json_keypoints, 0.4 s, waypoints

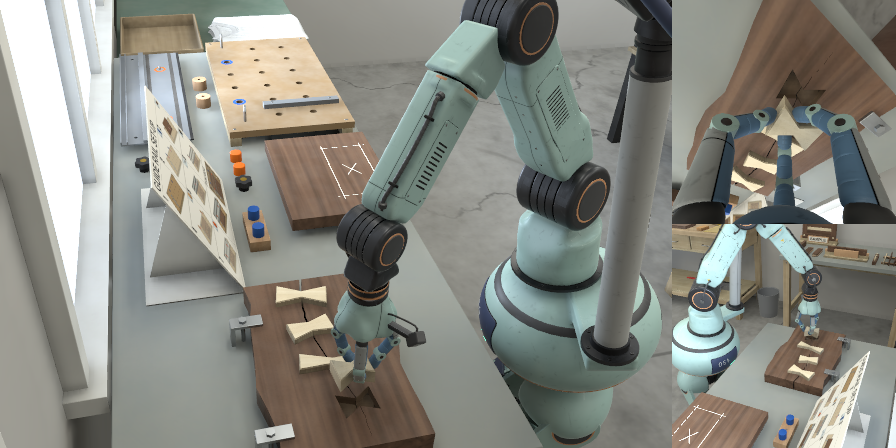R 297 287 97, 0 -1 -100, 90 43 -1, 21, tips 0 -17 145, 16 10 146, -17 11 146. Base. Camera 298 1058 916, 5 -81 -58, -100 -9 3
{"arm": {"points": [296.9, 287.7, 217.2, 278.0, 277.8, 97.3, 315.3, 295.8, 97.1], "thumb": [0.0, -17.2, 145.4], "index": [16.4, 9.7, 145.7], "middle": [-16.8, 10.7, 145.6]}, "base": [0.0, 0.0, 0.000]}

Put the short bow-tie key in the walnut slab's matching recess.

{"arm": {"points": [282.1, 305.5, 192.3, 272.7, 300.9, 72.0, 296.6, 312.7, 72.7], "thumb": [0.0, 3.4, 133.8], "index": [-10.7, -6.0, 126.6], "middle": [10.0, -5.6, 127.6]}, "base": [-0.1, 0.0, 0.000]}
